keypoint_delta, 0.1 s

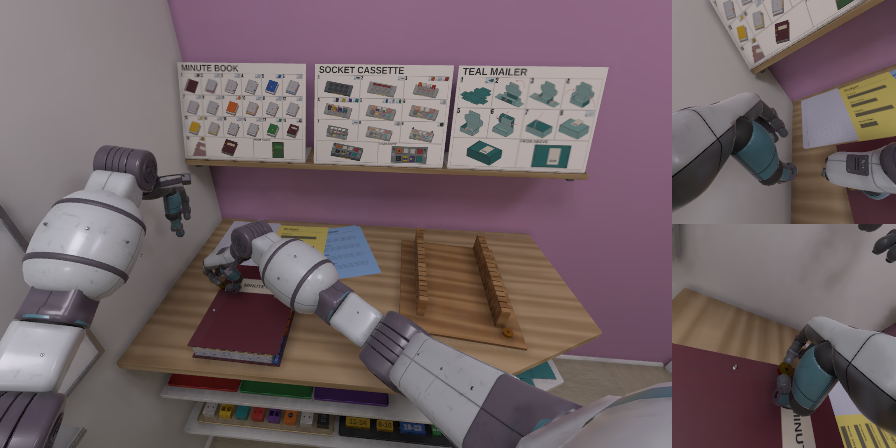R -340 675 660, -6 100 3, -89 -7 44, 10, tips 25 36 133, 27 77 135, 9 56 78. L -421 454 684, -1 100 6, 25 6 -97, 52, tips 21 -22 153, 30 -94 154, 6 -94 154. Base. Head -26 34. Camera 737, 0 56 83, 100 0 0

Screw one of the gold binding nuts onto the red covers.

R500502500490499504508500496t500505498i501495498m500500500 L500500500501500496499500504t500500500m500500500 B500500500
